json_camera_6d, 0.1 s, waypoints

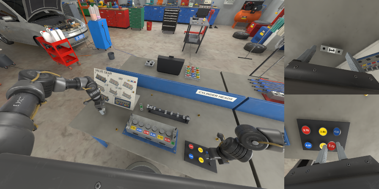R 409 376 569, 0 66 75, 100 3 -3, 30. L -343 119 824, 0 66 75, -27 -72 64, 96. Base. Camera 737, 0 -66 -75
{"right": {"position": [0.409, 0.376, 0.569], "rotation": [0.044, -0.750, 0.660, 0.999, 0.032, -0.029], "gripper": 0.030}, "left": {"position": [-0.343, 0.119, 0.824], "rotation": [-0.964, 0.199, -0.175, -0.265, -0.722, 0.639], "gripper": 0.096}, "base": [0.000, 0.000, 0.000]}

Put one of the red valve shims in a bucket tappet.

{"right": {"position": [0.350, 0.312, 0.572], "rotation": [0.538, -0.629, 0.562, 0.843, 0.401, -0.358], "gripper": 0.028}, "left": {"position": [-0.344, 0.119, 0.826], "rotation": [-0.966, 0.194, -0.169, -0.257, -0.722, 0.642], "gripper": 0.096}, "base": [0.000, 0.000, -0.001]}
